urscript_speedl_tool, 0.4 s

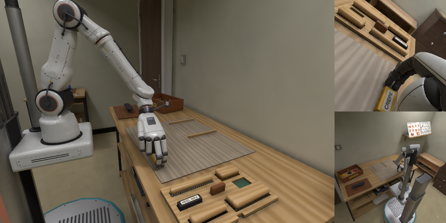R -43 409 658, 0 100 0, 35 0 -94, 70, tips 21 21 177, 34 112 179, 9 112 178, -14 57 94, -31 55 84. Base. Camera 440, 0 29 96, 100 -1 0

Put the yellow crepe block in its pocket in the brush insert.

speedl(in_tool([-0.002, 0.000, 0.000, 0.00, 0.00, 0.00]), a=5)
rq_move(134)
set_thumb([0.000, 0.013, 0.000])
set_index([0.000, -0.010, 0.000])
set_middle([0.000, -0.008, 0.000])
set_ring([0.000, 0.000, 0.000])
set_little([0.000, 0.000, 0.000])
set_base([0.000, 0.000, 0.000])
